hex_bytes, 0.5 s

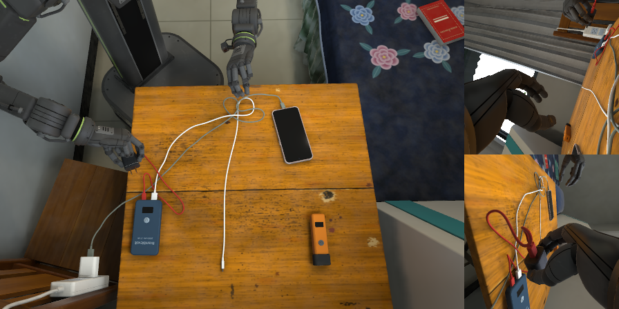R -254 806 273, 28 80 -54, 92 -5 40, 31, tips 13 18 105, 20 62 106, 6 61 105, -9 35 49, -18 34 45. L 26 792 455, 26 50 -82, 45 69 57, 31, tips 13 -18 105, 20 -61 105, 5 -61 105, -8 -34 55, -18 -33 50. Base. Camera 1551, 0 94 34, 100 0 0

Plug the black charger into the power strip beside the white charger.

67634EAC792B867A08C907F877382780284181180683E8128028077F37F88068058008008008008008009F0800800800800800800800800800800800800800800800800800800
